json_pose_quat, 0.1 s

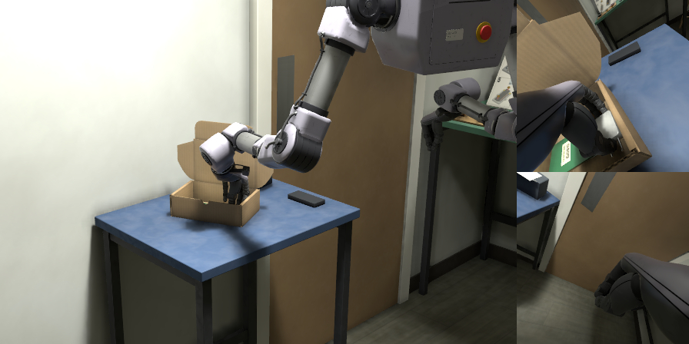R 313 -290 139, 2 -6 -100, 100 4 1, 0, tips 14 39 124, 21 49 125, 5 49 125, -11 51 122, -29 52 109. L 390 341 30, 0 0 -100, -64 77 0, 43, tips 14 -13 124, 23 -71 125, 5 -72 126, -12 -64 122, -32 -66 109. Base. Camera -1322 1207 796, 83 -45 -33, -48 -88 0
{"right": {"position": [0.313, -0.290, 0.139], "rotation": [0.027, 0.693, 0.720, -0.016], "gripper": 0.000, "thumb": [0.014, 0.039, 0.124], "index": [0.021, 0.049, 0.125], "middle": [0.005, 0.049, 0.125], "ring": [-0.011, 0.051, 0.122], "little": [-0.029, 0.052, 0.109]}, "left": {"position": [0.390, 0.341, 0.030], "rotation": [0.000, 0.341, -0.940, 0.000], "gripper": 0.043, "thumb": [0.014, -0.013, 0.124], "index": [0.023, -0.071, 0.125], "middle": [0.005, -0.072, 0.126], "ring": [-0.012, -0.064, 0.122], "little": [-0.032, -0.066, 0.109]}, "base": [0.000, 0.000, 0.000]}

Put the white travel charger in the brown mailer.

{"right": {"rotation": [0.026, 0.693, 0.720, -0.016], "thumb": [0.014, 0.042, 0.122], "index": [0.021, 0.052, 0.125], "ring": [-0.012, 0.050, 0.122], "little": [-0.029, 0.053, 0.109]}, "left": {"position": [0.390, 0.341, 0.027], "rotation": [-0.001, 0.341, -0.940, -0.001], "gripper": 0.028, "thumb": [0.016, -0.026, 0.122], "index": [0.022, -0.064, 0.124], "middle": [0.005, -0.066, 0.124], "ring": [-0.013, -0.064, 0.122], "little": [-0.031, -0.066, 0.109]}}
